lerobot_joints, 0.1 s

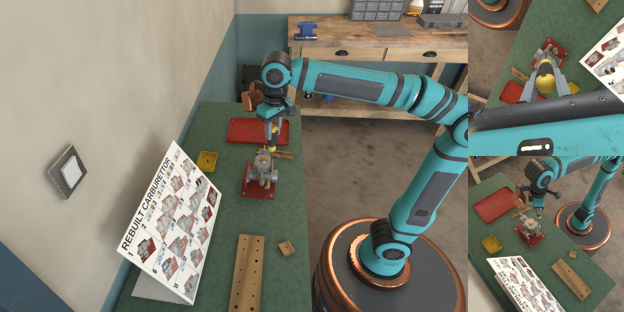R joints -12 -8 91 0 97 37, 555 103 284, 0 0 -100, 43 90 0, 31. Camera 337 846 871, 33 -67 -66, -91 -41 -4
{"j1.pos": -11.8, "j2.pos": -7.8, "j3.pos": 90.5, "j4.pos": 0.0, "j5.pos": 97.1, "j6.pos": 37.3, "grip.pos": 28}

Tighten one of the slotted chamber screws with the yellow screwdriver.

{"j1.pos": -11.8, "j2.pos": -7.7, "j3.pos": 89.9, "j4.pos": 0.0, "j5.pos": 97.7, "j6.pos": 37.7, "grip.pos": 20}
